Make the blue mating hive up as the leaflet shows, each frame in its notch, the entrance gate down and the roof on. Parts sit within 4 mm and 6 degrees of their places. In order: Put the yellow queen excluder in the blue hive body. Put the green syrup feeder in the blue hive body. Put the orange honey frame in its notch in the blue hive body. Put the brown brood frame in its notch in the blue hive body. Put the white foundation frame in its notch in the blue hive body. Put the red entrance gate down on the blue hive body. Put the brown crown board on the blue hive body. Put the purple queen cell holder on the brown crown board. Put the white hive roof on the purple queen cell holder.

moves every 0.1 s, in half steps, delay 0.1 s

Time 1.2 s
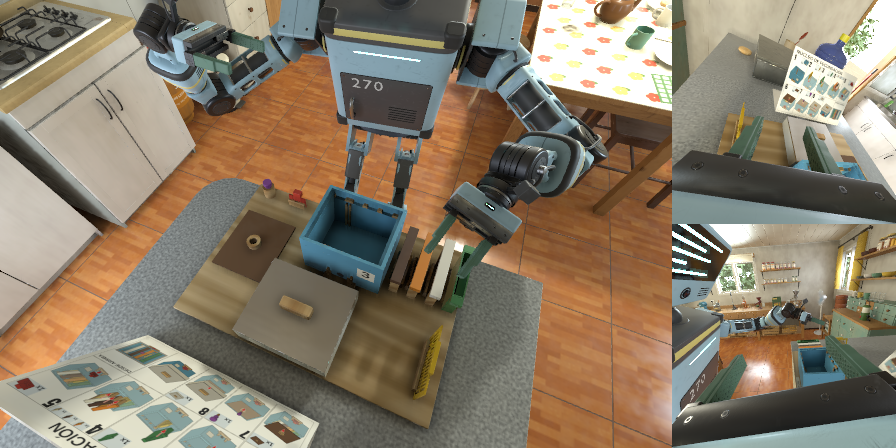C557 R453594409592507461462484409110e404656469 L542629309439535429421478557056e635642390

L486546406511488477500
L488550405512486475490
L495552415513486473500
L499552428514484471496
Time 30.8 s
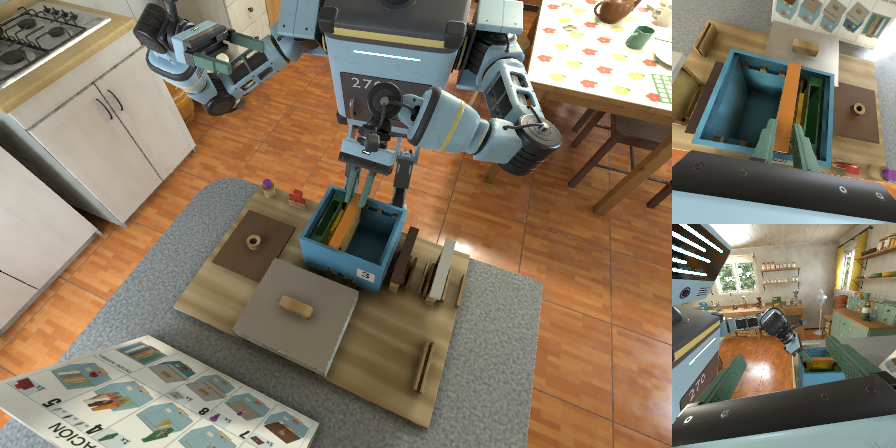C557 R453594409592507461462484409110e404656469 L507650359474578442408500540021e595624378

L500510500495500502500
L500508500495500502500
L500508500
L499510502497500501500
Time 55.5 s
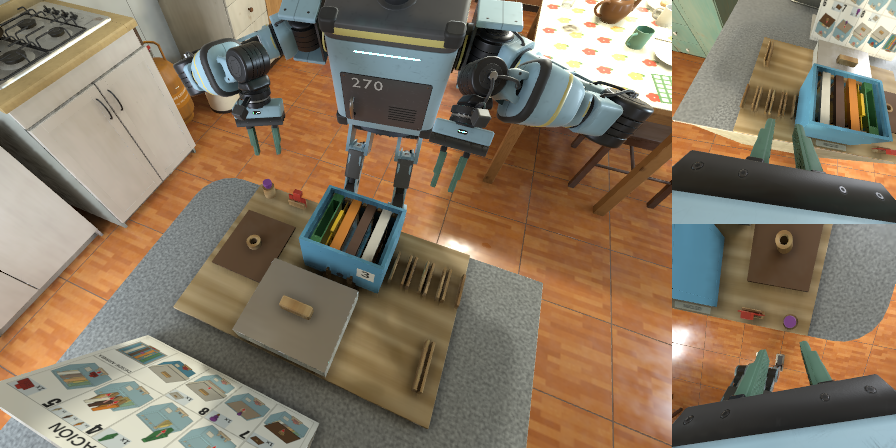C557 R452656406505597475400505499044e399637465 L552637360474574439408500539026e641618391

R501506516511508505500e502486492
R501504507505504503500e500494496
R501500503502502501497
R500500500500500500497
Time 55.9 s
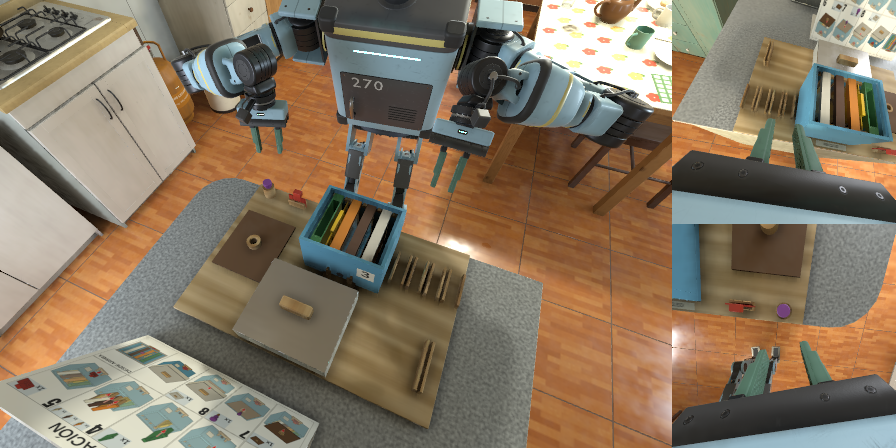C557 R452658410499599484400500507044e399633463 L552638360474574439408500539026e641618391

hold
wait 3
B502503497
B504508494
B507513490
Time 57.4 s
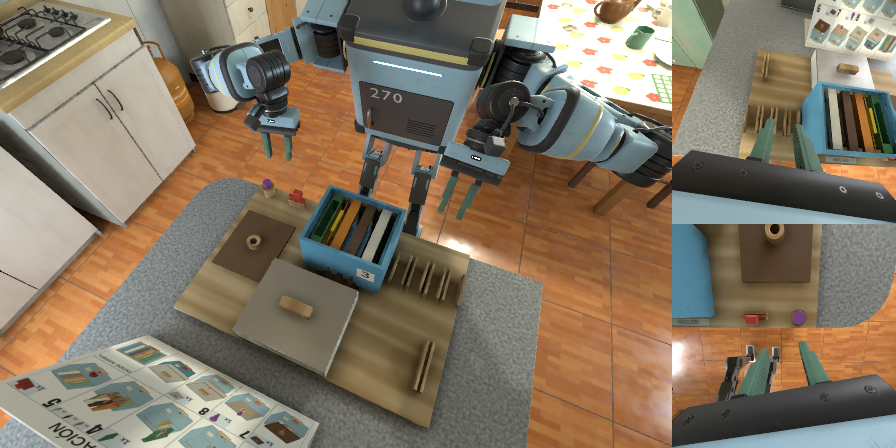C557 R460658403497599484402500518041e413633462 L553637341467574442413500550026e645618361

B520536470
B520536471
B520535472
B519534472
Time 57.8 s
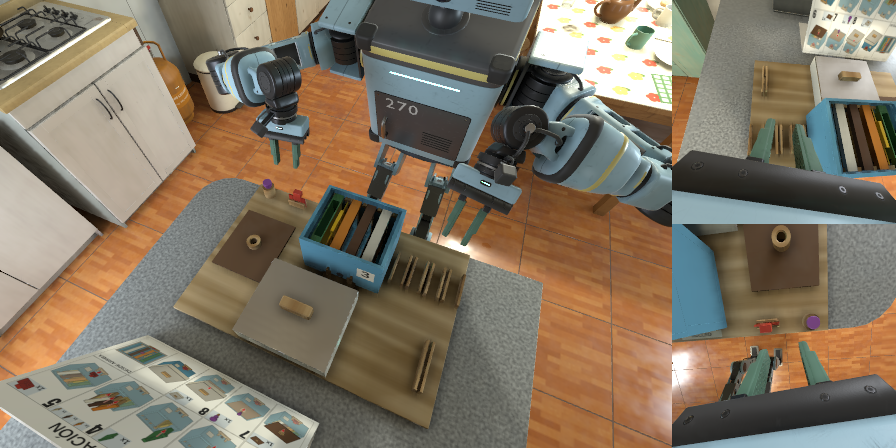C557 R465658397495599485404500527041e424633460 L553637327462574445418500557026e645618339

B518531474
B516529476
B514525479
B512522482
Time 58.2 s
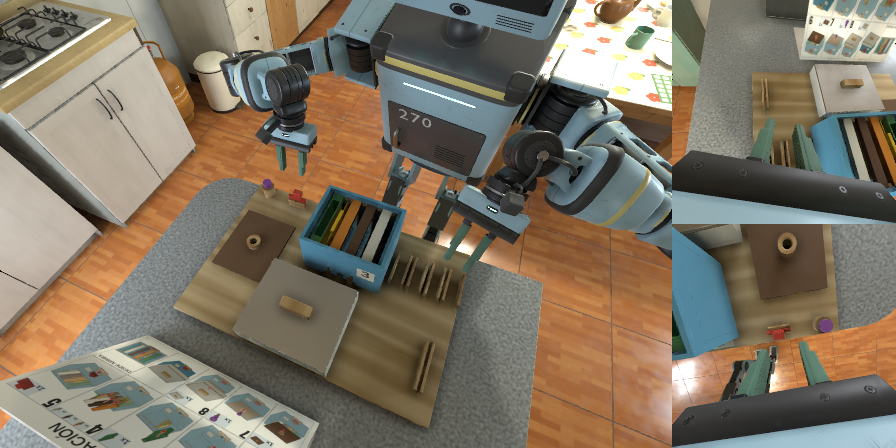C557 R469658391494599485406500535041e433633458 L551638315457575449423500564026e644618320

B510518486
B508514489
B505509492
B502504496
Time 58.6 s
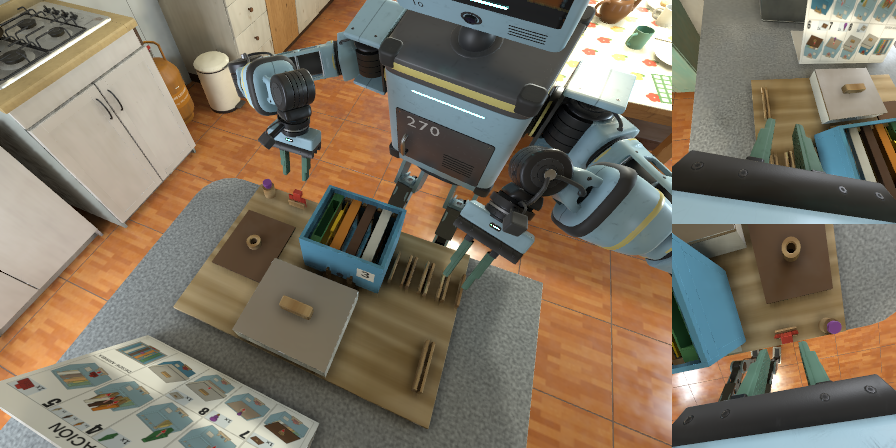C557 R472658388493599486408500539041e439633456 L550638308455574451426500567026e643618308

hold
hold
hold
hold
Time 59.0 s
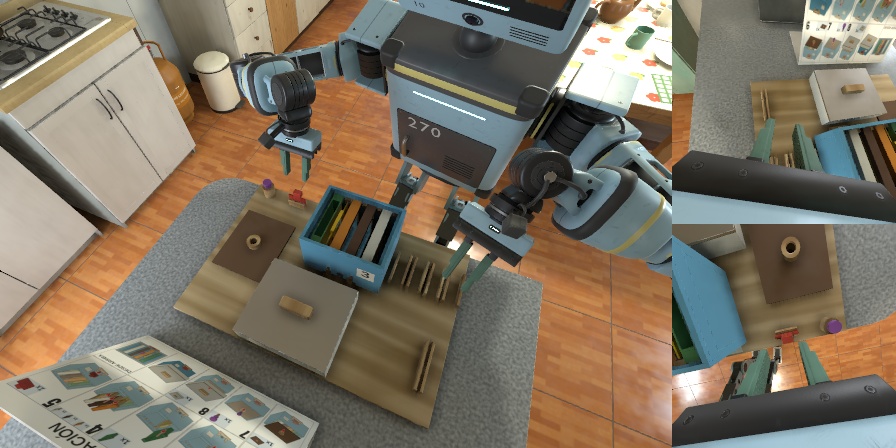C557 R472658388493599486408500540041e439633456 L549637308455574451426500568026e643618307

hold
hold
hold
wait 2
R500504500
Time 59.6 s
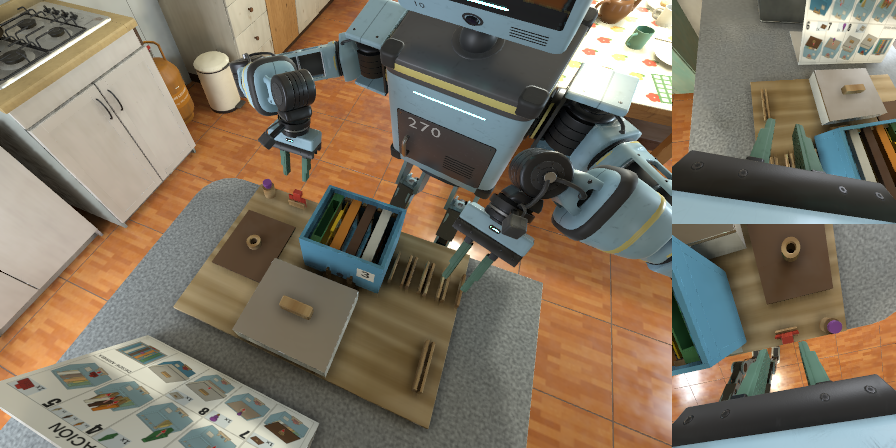C557 R472658388493599486408500540041e439633456 L549637307455574451426500568026e643618307

R499518502e499496511
R498538504501500498500e498496521
R496558505e500508527
R496568505501498498500
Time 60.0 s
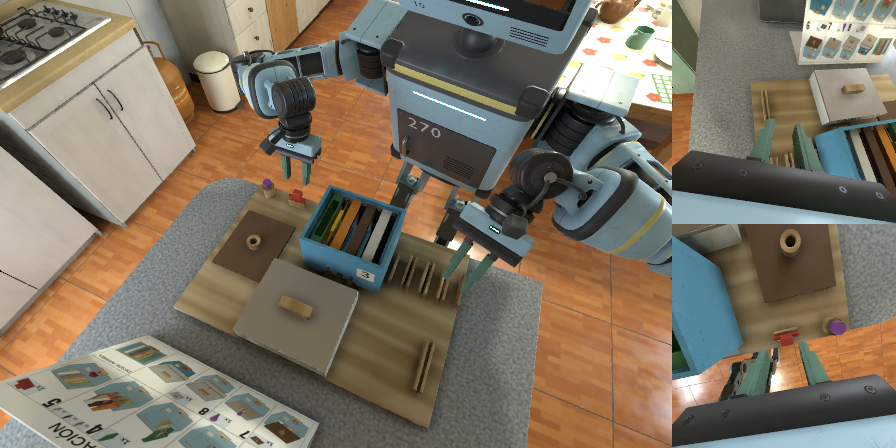C557 R471663388494599486408500540041e439633458 L549637307455574451426500568026e643618307

R498560504501498498500
R499544502
R500532500
R500528500
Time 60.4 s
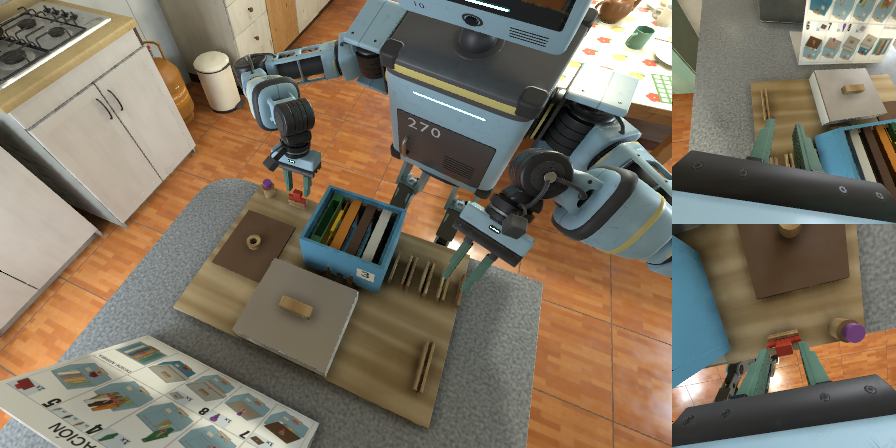C557 R471675389495599487408501539041e440637463 L549637307455574451426500568026e643618307

R500516500
R500506500
R500506500503500499460
hold
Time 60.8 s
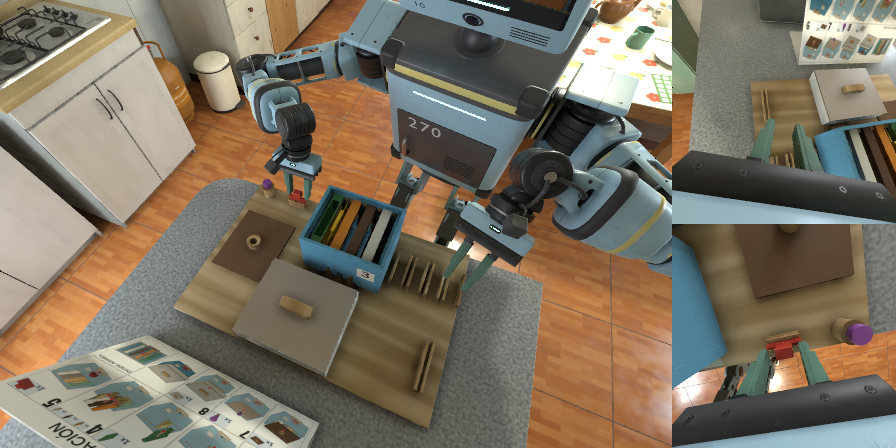C557 R471677389495599486408500539041e440638463 L549637307455574451426500568026e643618307

hold
R500506500500500500500
hold
hold
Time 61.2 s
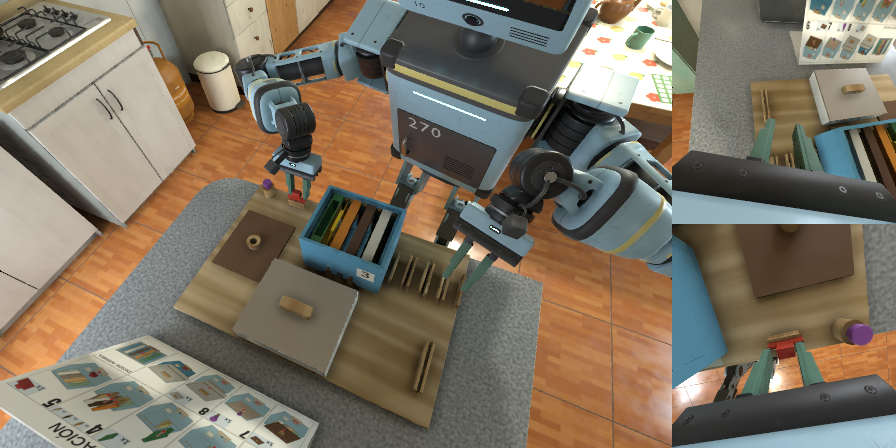C557 R471677389494599486408500539027e440638463 L549637307455574451426500568026e643618307

hold
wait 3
R500488500501500498507
R498464499
R496432498497500501500
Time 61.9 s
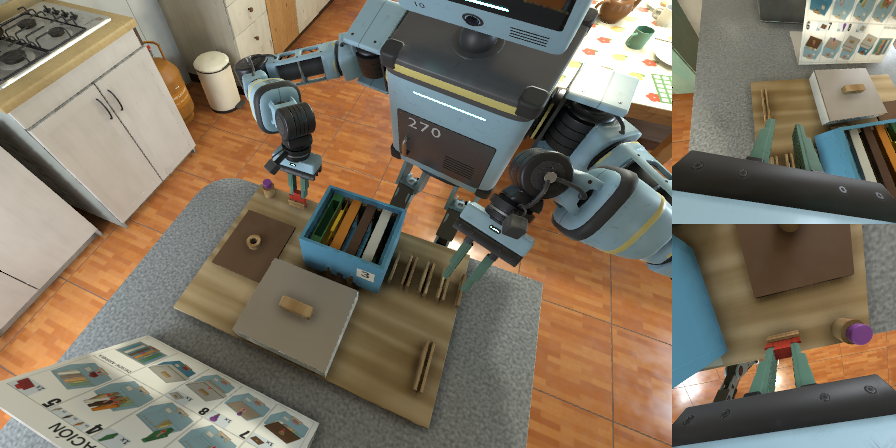C557 R471677389495599487408501539021e440638463 L549638307455574451426500568026e643618307

R496410500492500503507
R495396502489500504500
R494394499488498503500e495444502
R498404490487488505500e496440498
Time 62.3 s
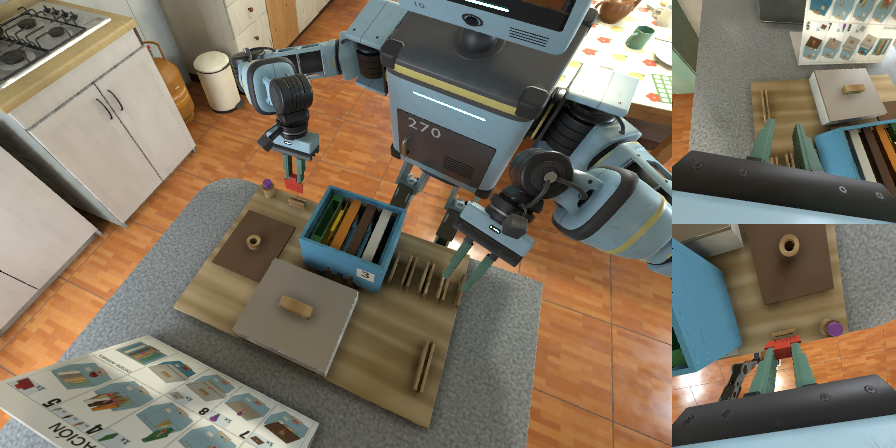C557 R470658389493598481408501539021e439631461 L549637307455574451426500568026e643618307

R502416479488474507500e497454488
R509450467491460509500
R514474458492452512500
R516488454494448513500
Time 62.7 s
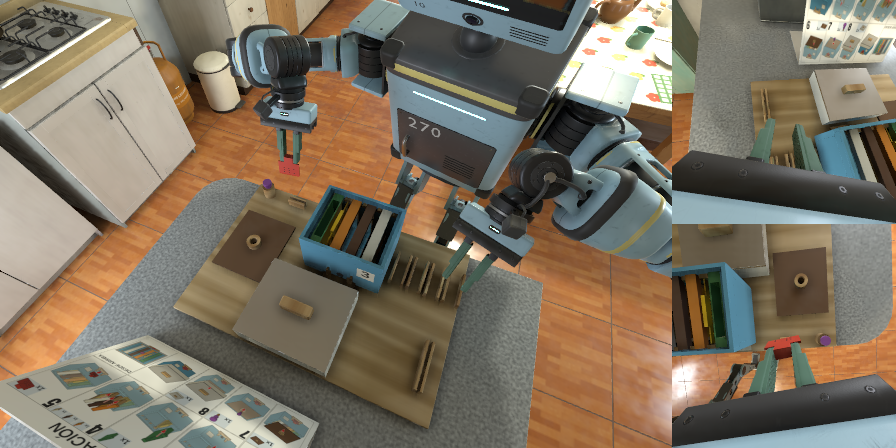C557 R470641384494596471402500521021e438622459 L549638307455574451426500568026e643618307

R517494455496446513500
R517496457496446513500
R517496457494446513500
R519496456494446513500
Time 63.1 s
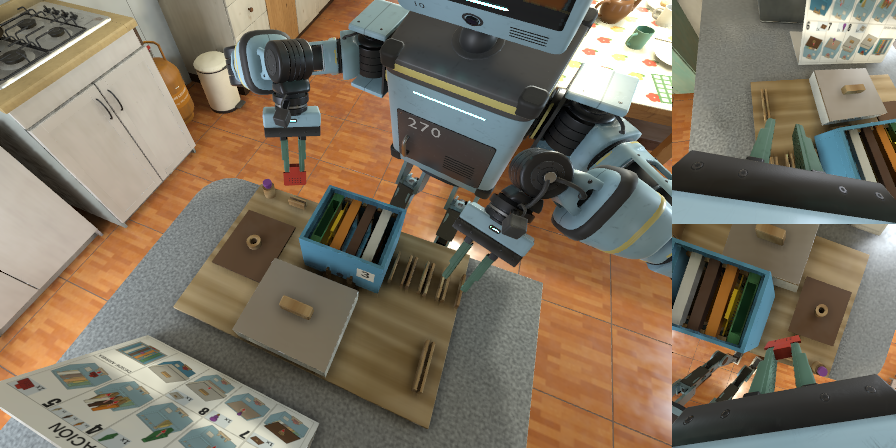C557 R474639375497594466402490481021e439622450 L549637307455574451426500568026e643618307

R518496458496446513500
R517496457495446515500
R517496457496446513500
R518496458496446513500
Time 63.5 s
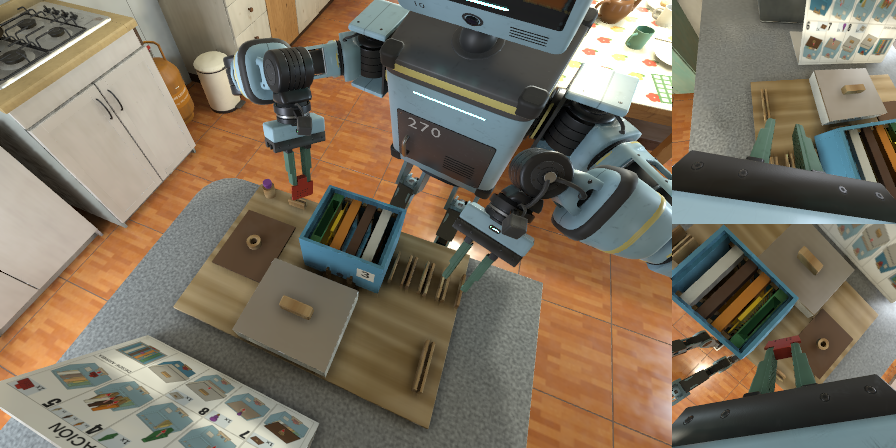C557 R478638365503592462420480444021e440623443 L549637307455574451426500568026e643618307

R518496458496446513500
R518498458498446513500
R519500460500446513500
R519500460500446513500
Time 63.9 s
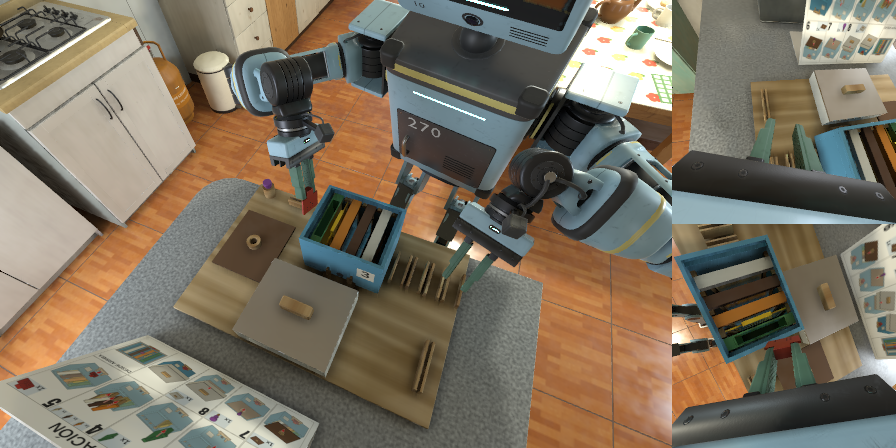C557 R482637356511592462451472417021e443624434 L549637307455574451426500568026e643618307

R517500460503446512500
R517502461505446513500
R517506461505446513500
R517506461505448512500
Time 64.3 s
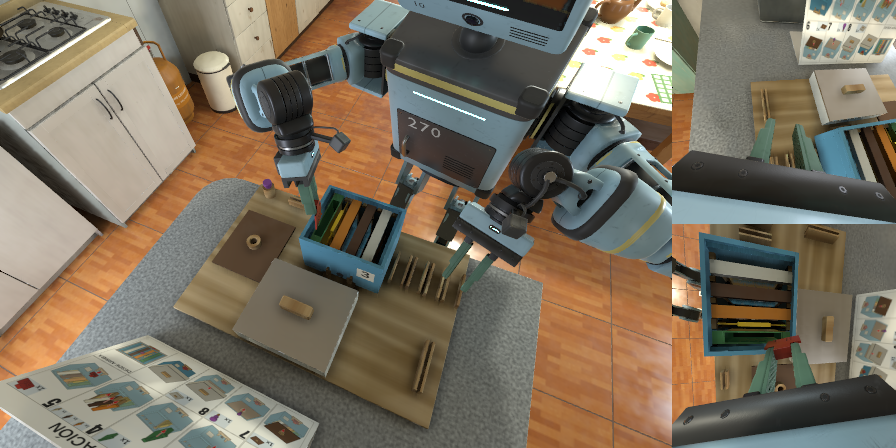C557 R486638347517594470492471405021e447622423 L549637307455574451426500568026e643618307

R517504461507446512500e531478450
R516504463506446514500e530460457
R514506462506446514500e534462458
R514506462506446514500e539472452
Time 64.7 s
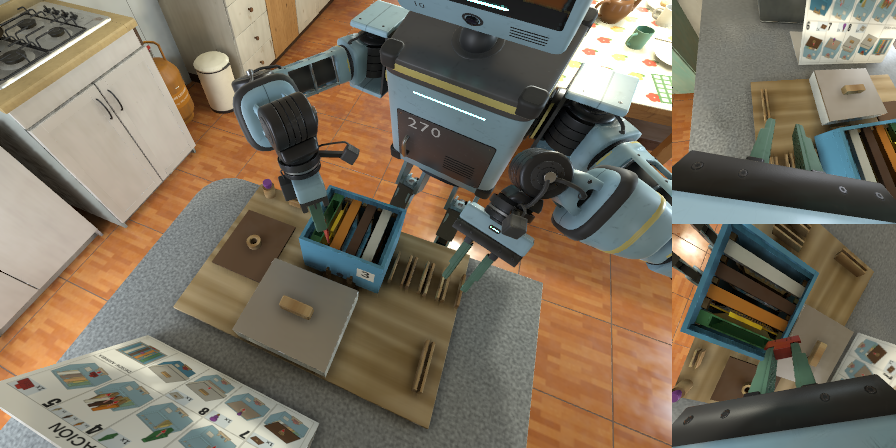C557 R489639338518597482533476409021e454617413 L549637307455574451426500568026e643618307

R514506462506446514500e542466456
R513504460506446514500e546466456
R513500460505446513500e551470454
R513516464510448512500e554476457
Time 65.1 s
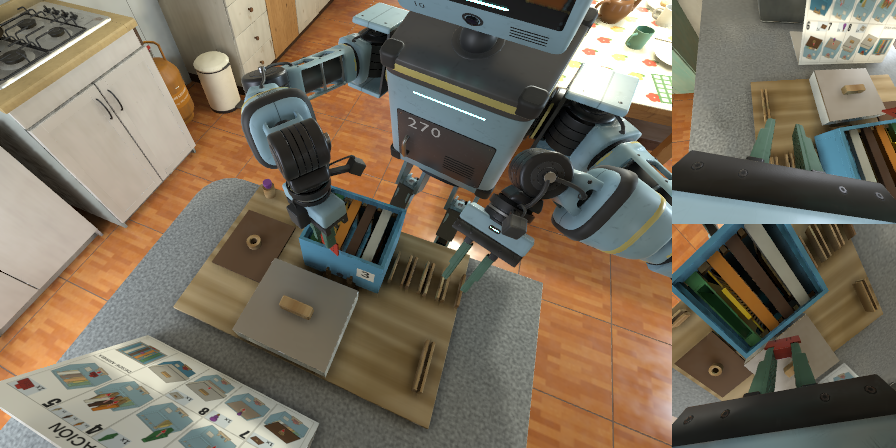C557 R492640331515599492565484426021e463609403 L549637307455574451426500568026e643618307

R511524468511454510500e555480460
R510548480514464507500
R507566495517478502500
R505576504519490498500
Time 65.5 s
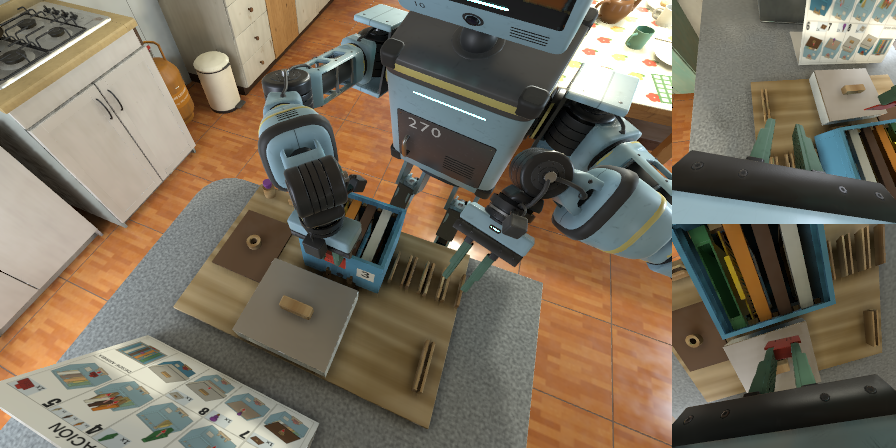C557 R495646323508600505590495456021e475607394 L549637307455574451426500568026e643618307

R503574508517498497500
R503562508514500498500
R502546505512500499500
R501524503
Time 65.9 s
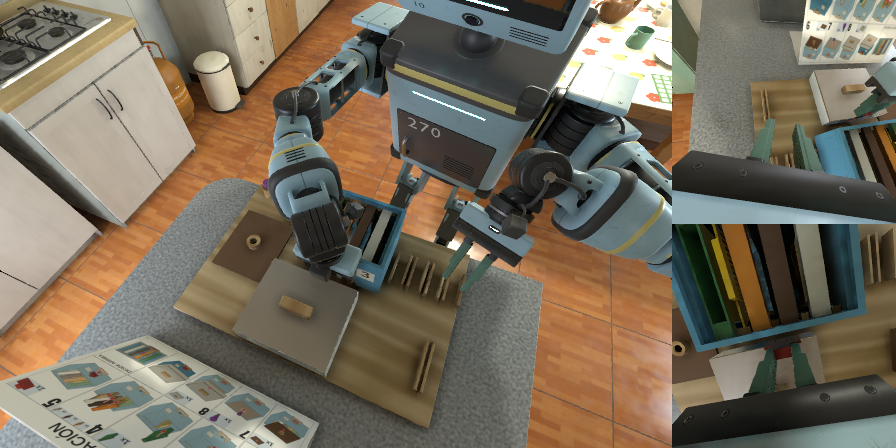C557 R496662325510598518592498460021e479615390 L549637307455574451426500568026e643618307

R501508503
R499500502500500500500
R500500500
hold
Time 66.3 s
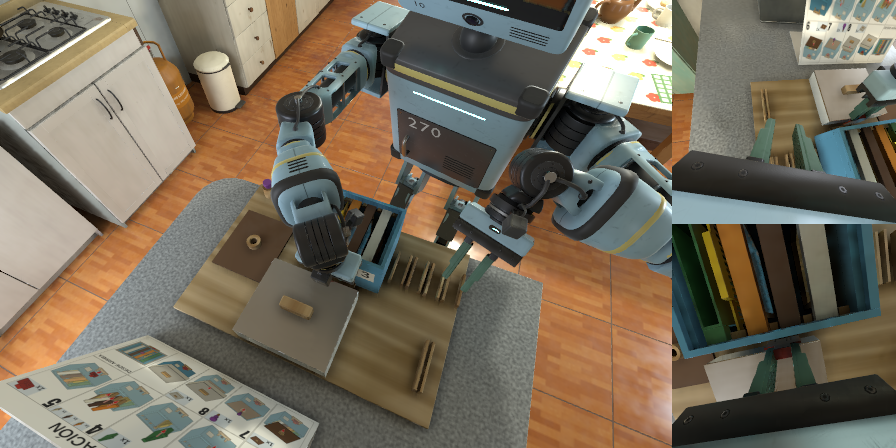C557 R496665325510597521592499460021e480617389 L549637307455574451426500568026e643618307

hold
hold
hold
R502500505503500499500
R505502509
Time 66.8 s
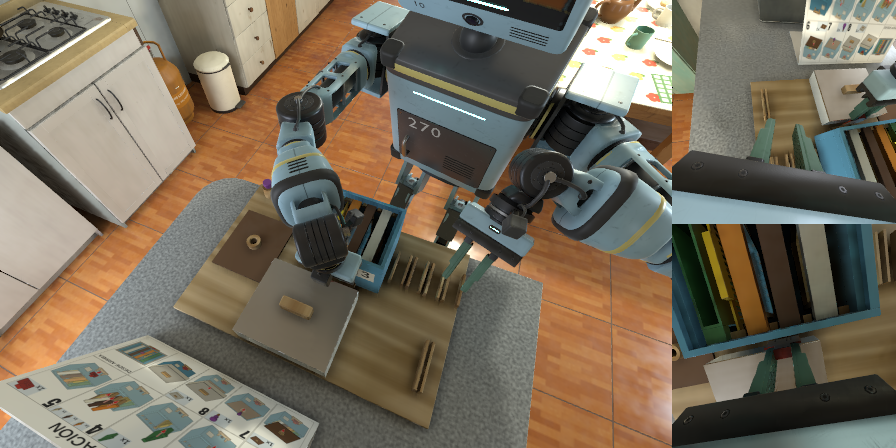C557 R496665325510597521592499460021e480617389 L549637307455574451426500568026e643618307

R505502512503500499500
R505502512504500497500e493496505
R504504511504500497500e495494502
R503506508505500498500e500496500
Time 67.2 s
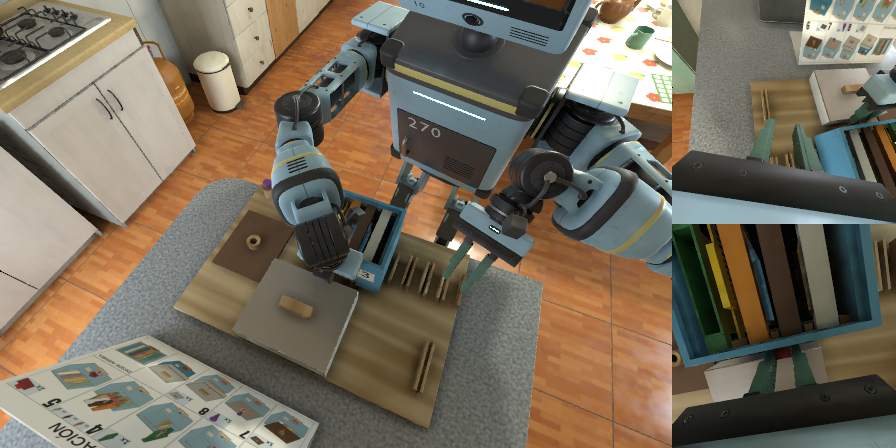C557 R497665328511597524592499460021e478617390 L549637307455574451426500568026e643618307

R503508504e504500497
R502510501503500499507e503504499
R501510503501500498500e500504500
R501512503
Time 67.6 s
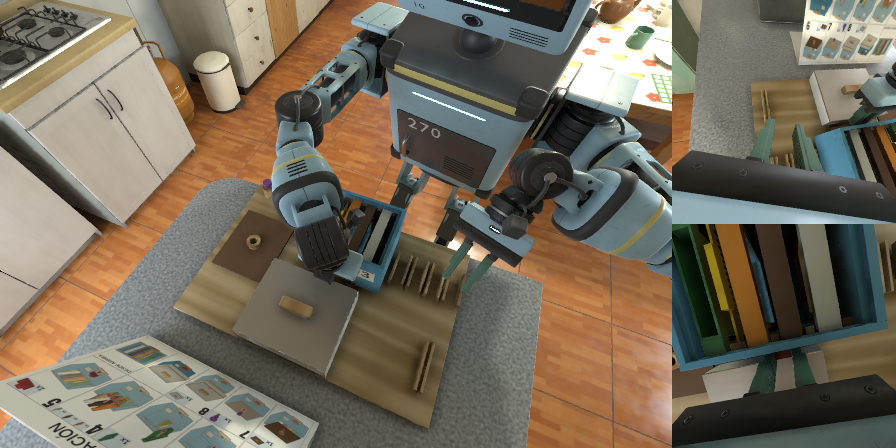C557 R497667328512596525592499460021e479616390 L549637307455574451426500568026e643618307

R500510500
R500512500
R500510500
R500510500
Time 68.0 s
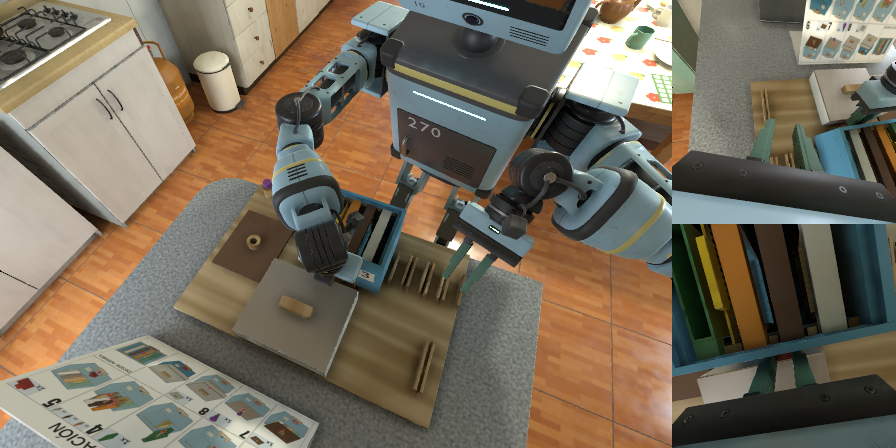C557 R498669328512596526592499460021e479618390 L549638307455574451426500568026e643618307

R500510500
R500510500
R500510500
R500512500
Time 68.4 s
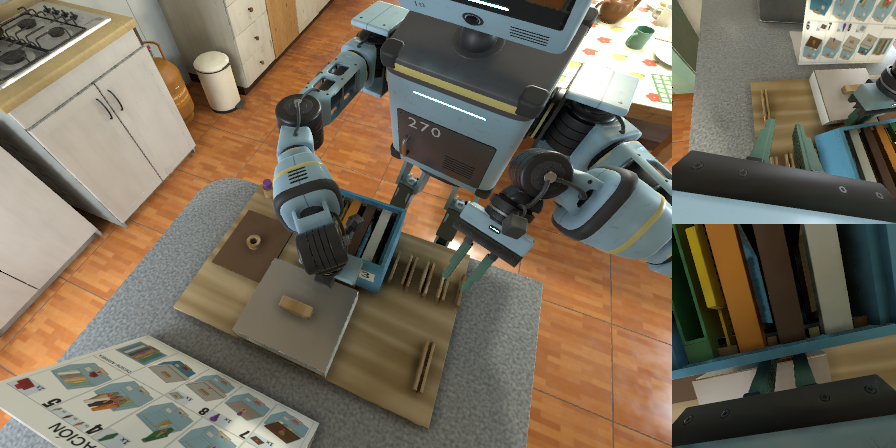C557 R498672328512596526592499460021e478619390 L549637307455574451426500568026e643618307

R500512500
R500510500
R500510500
R500510500
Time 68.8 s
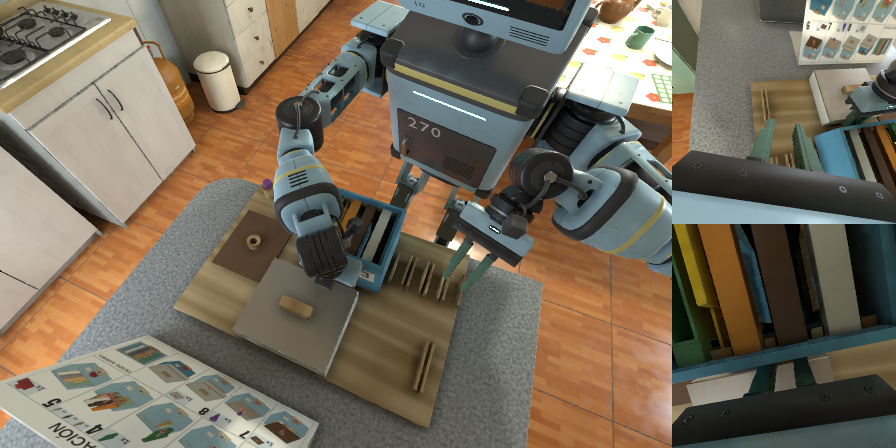C557 R498674328512596526592499460021e478620390 L549637307455574451426500568026e643618307

R500500500
hold
hold
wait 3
R500500500500500500510
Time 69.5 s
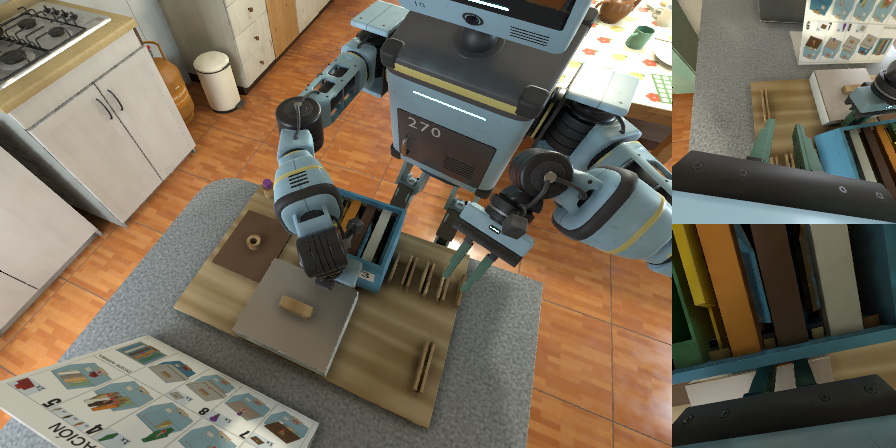C557 R497674328512596526592499460021e478620390 L549637307455574451426500568026e643618307

R500500500500500500507
hold
R500488500
R497470496
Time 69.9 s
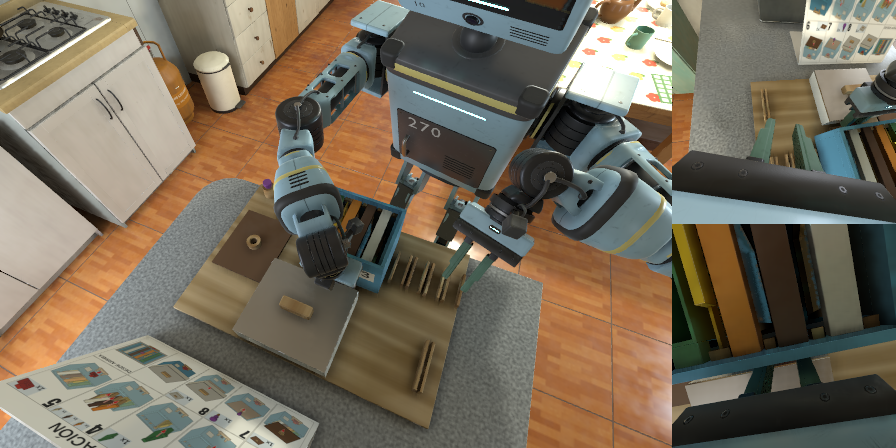C557 R497674328512596526592499460028e478620390 L549637307455574451426500568026e643618307

R495444491
R495420487500502500500
R490410488497512505500
R484412497495528511503e501440507
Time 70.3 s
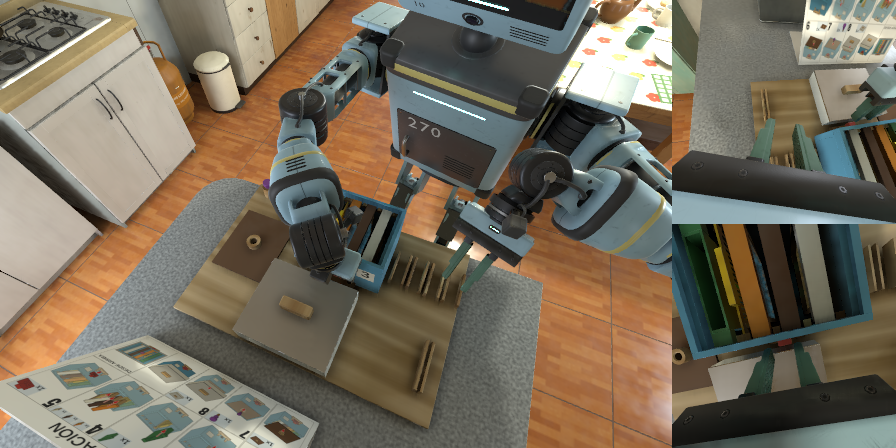C557 R496660326512596525591499458028e481614389 L549637307455574451426500568026e643618307

R477426507493542514500e481440520
R472442511491552518500
R473458514491554518500
R473456514491554518503
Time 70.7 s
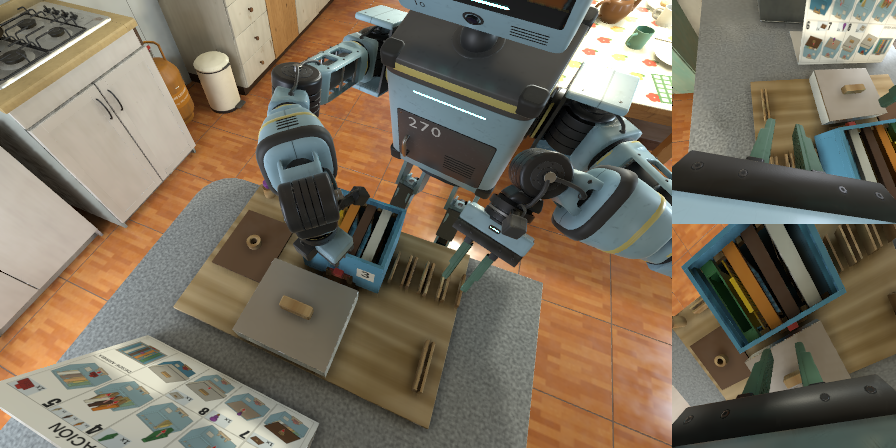C557 R491645327507598517572506431031e478602393 L549638307455574451426500568026e643618307

R472458516490556520500
R470462516490556520500
R467466517488556516500
R466472519487554514504
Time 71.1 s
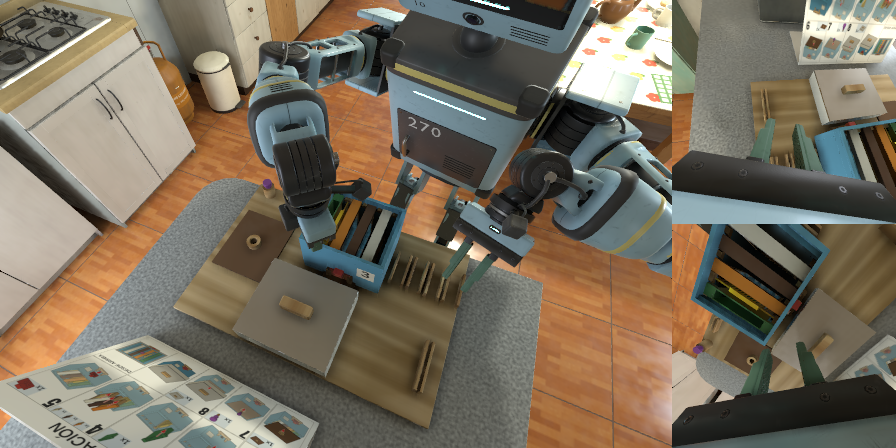C557 R485636331498600509536509407034e472595399 L549637307455574451426500568026e643618307

R464478520485554513500
R462484524483556512500
R459490525482556509500
R456494526482554509503e467488544
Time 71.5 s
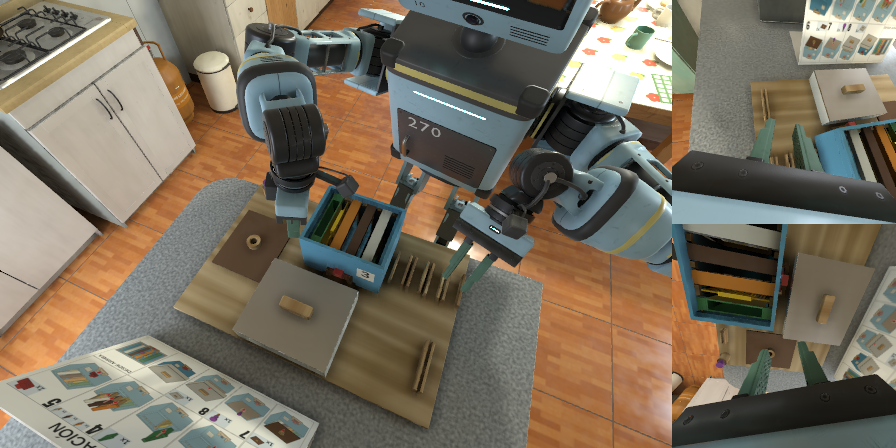C557 R477632336490599500494500400038e465591408 L549637307455574451426500568026e643618307

R454496526480554508500e467486549
R453498528479554507500
R453502528479556507500
R456502526479554507504
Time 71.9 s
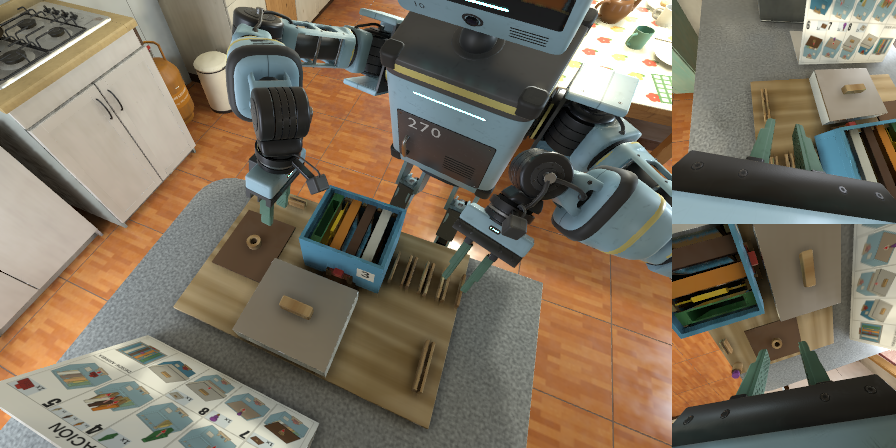C557 R466632342481598492455484412041e458589418 L549638307455574451426500568026e643618307

R460510523478554505500
R465516521475554501500
R470524516474552498500
R473530514472550498503
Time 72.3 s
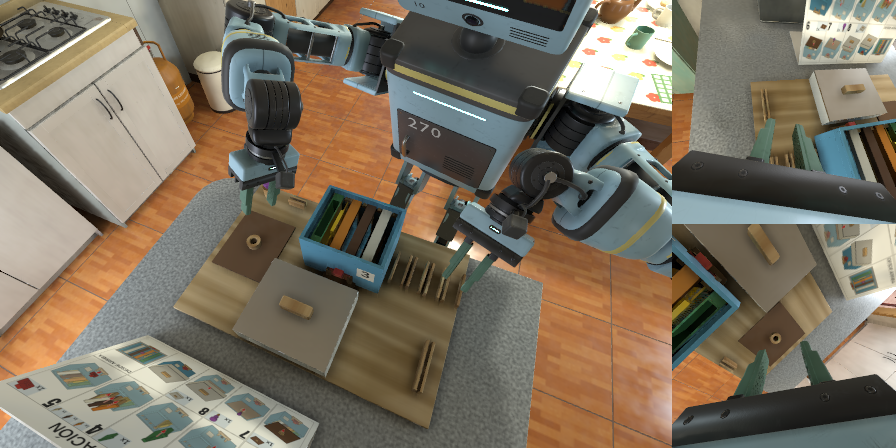C557 R459634346474595485427471438045e452590427 L549637307455574451426500568026e643618307

R477538511469550496500
R480544508467548495500e478522536
R481548506468548493500e481520535
R483548507466548492504
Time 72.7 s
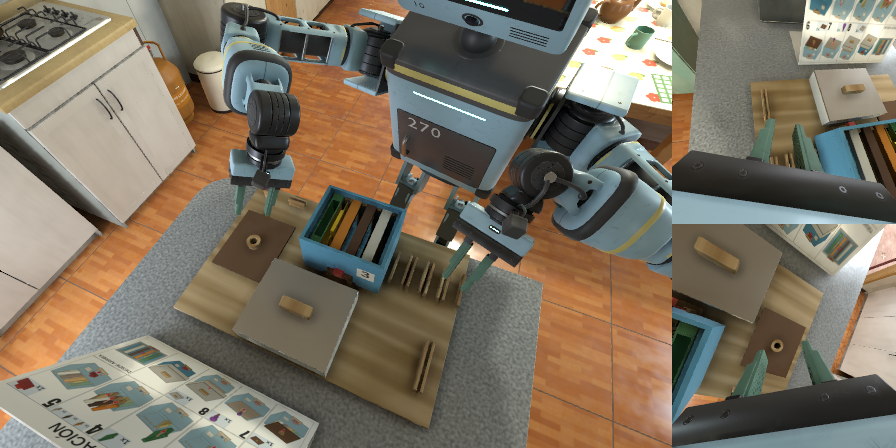C557 R453643349468591474409463483048e447594435 L549637307455574451426500568026e643618307

R484548506466546492500
R484548506466548492500
R483548507466548492500
R483546507466548492503
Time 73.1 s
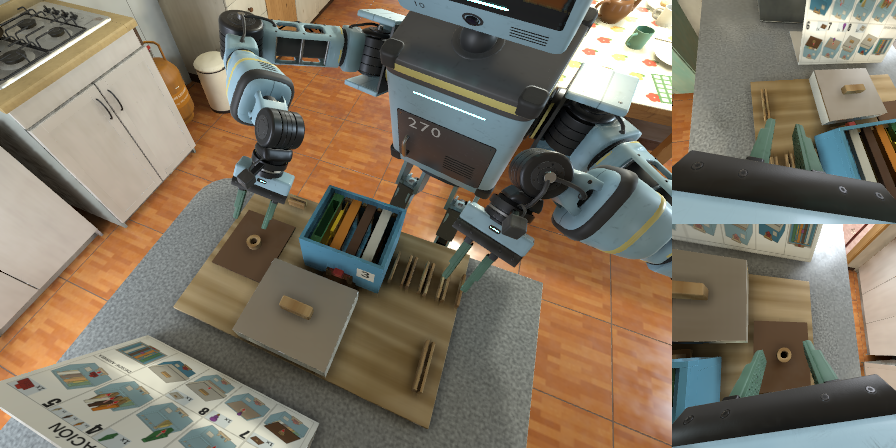C557 R450653350461585465409469526052e443601441 L549638307455574451426500568026e643618307

R480548508465548494500
R483548507465548494500
R482548509466548492500e494534504
R482546509464548491500e496536500
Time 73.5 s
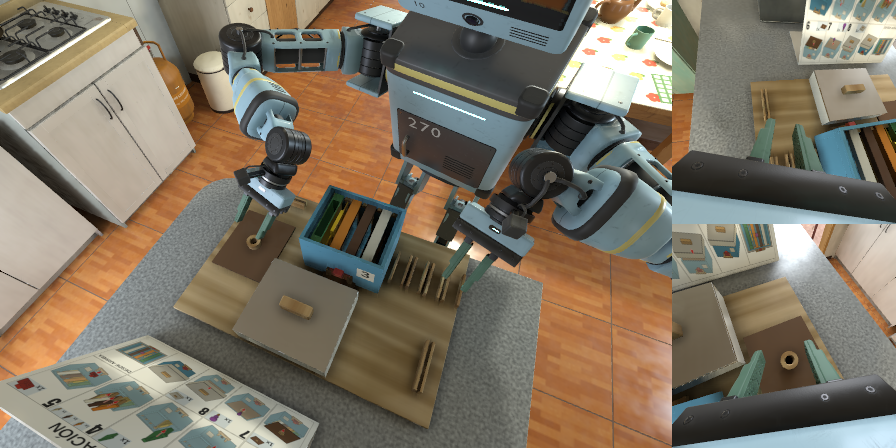C557 R446664352450577460424484564055e441609443 L549637307455574451426500568026e643618307

R486544506472538493500e497534496
R491542505482524496503e500528496
R496530503492514498500
hold
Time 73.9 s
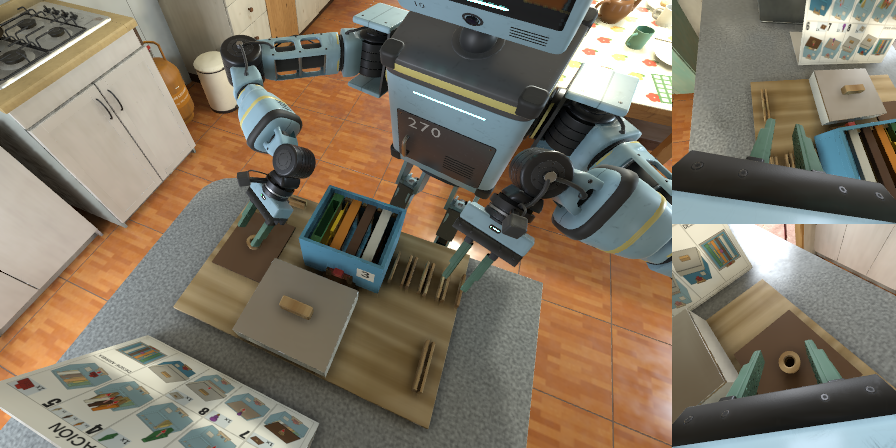C557 R443673354443572461443500582058e441616443 L549637307455574451426500568026e643618307

R500504500500500500500
hold
hold
hold
hold
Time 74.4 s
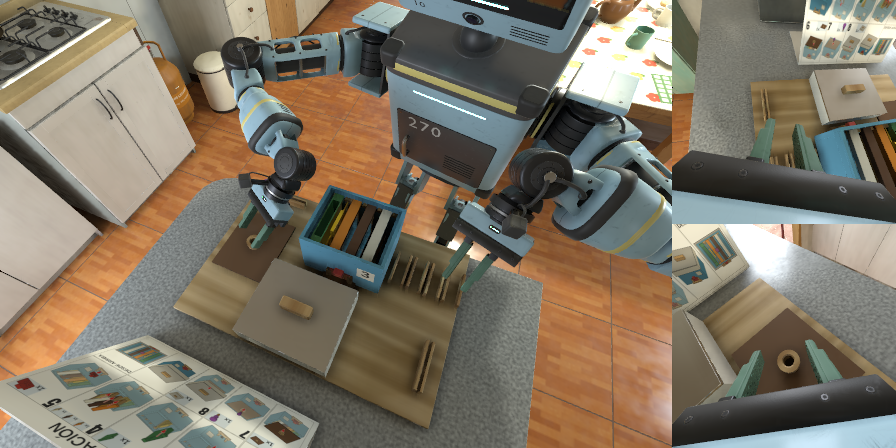C557 R443675354443572461443500583058e441617442 L549637307455574451426500568026e643618307

R500512500
R500522500
R500528500
R500526500
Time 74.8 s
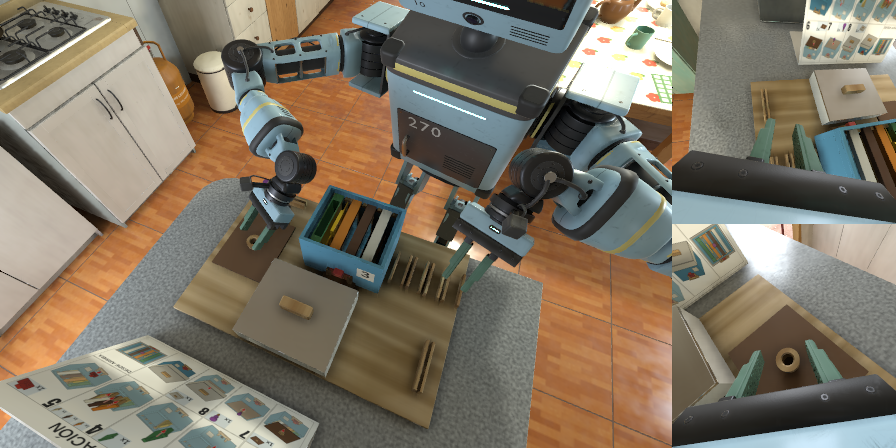C557 R443678354443572461443500582058e441618442 L549637307455574451426500568026e643618307

R500526500
R500522500
R500512500
hold
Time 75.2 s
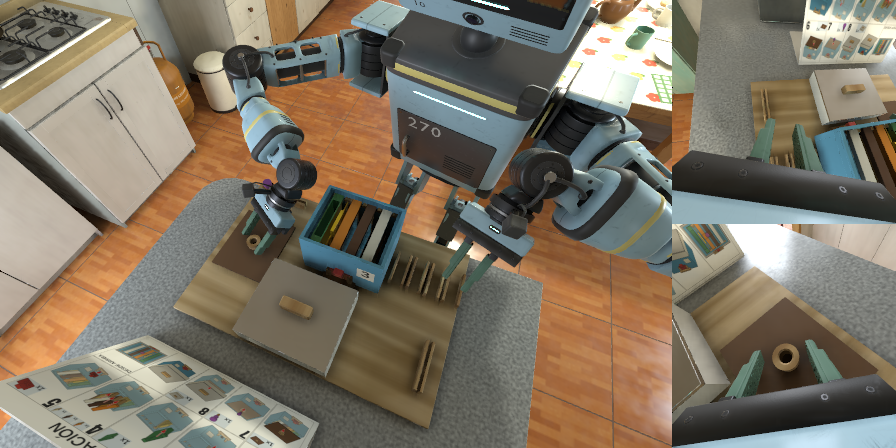C557 R443683354443572461444500583058e441621441 L549637307455574451426500568026e643618307

hold
R500500500502500501460
R500500500502500501460
R500500500500500500460
R500500500500500500460
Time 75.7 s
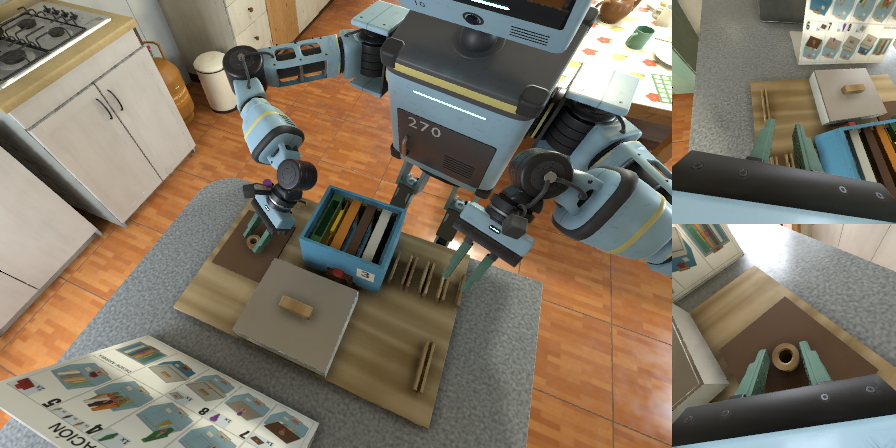C557 R443683354443572462443499582036e441621441 L549637307455574451426500568026e643618307

R500500500500500500490
R500500500500500500490
R500500500500500500490
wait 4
R500482500
R500462500
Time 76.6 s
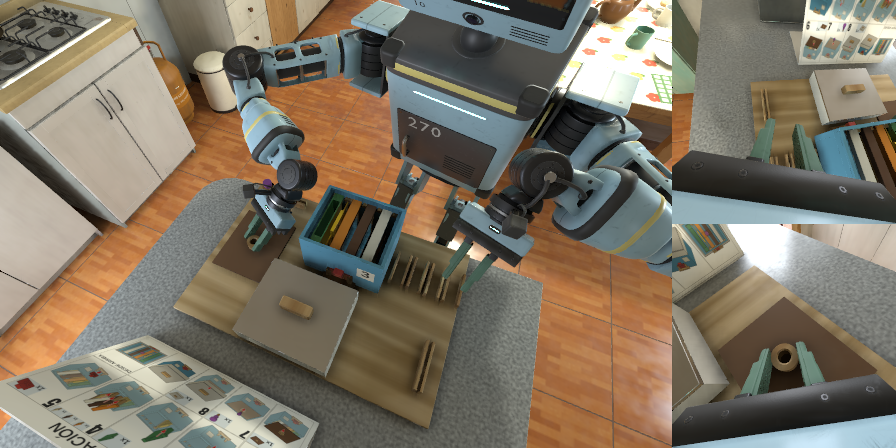C557 R443683354443572462443499582034e441621441 L549637307455574451426500568026e643618307

R502434501500498500500e497466510
R508416502500494500500e497456514
R520408501499484502500e498456521
R531410500501474503500e499456529
